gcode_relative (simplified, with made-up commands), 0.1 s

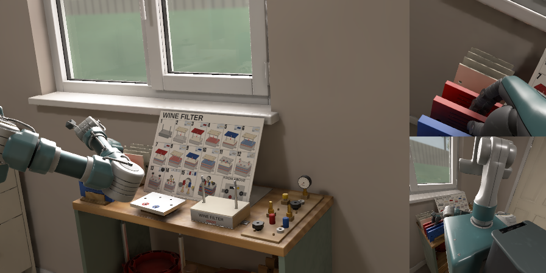R 489 168 111, 2 32 -95, 93 35 13, 5, tips 15 37 125, 24 57 126, 6 57 125, -9 40 59, -21 39 54. Base. Camera -225 -1524 701, 54 80 -27, 82 -57 -7

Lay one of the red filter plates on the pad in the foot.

G91 G1 X-0.6 Y-0.4 Z7.3 A0.0 B0.0 C0.0 S0.0
